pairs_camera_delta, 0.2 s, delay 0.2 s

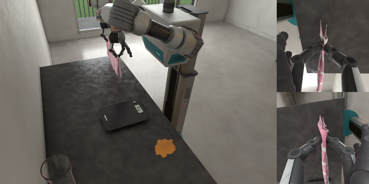R -210 -366 1360, -3 80 60, 94 -19 29, 0, tips 0 -10 145, 23 83 143, 0 8 148, -23 78 145. L -125 -223 1176, -3 80 60, -94 18 -29, 0, tips 0 10 145, 23 -77 146, 0 -8 147, -23 -78 145. Base. Camera 699, 3 -80 -60

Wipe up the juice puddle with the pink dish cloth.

R: position x=+60 y=-26 z=+13 rotation rx=+3.8 ry=+3.4 rz=-8.8 grip=+1 thumb thumb_x=+0 thumb_y=+11 thumb_z=-5 index index_x=+0 index_y=+0 index_z=+0 middle middle_x=+0 middle_y=-16 middle_z=-8 ring ring_x=+0 ring_y=+0 ring_z=+0 | L: position x=+72 y=-29 z=+16 rotation rx=+3.4 ry=+3.5 rz=-9.0 thumb thumb_x=+0 thumb_y=-10 thumb_z=-4 index index_x=+0 index_y=+0 index_z=+0 middle middle_x=+0 middle_y=+15 middle_z=-7 ring ring_x=+0 ring_y=+0 ring_z=+0 | base forward=+0 left=+0 turn_left=+0.0
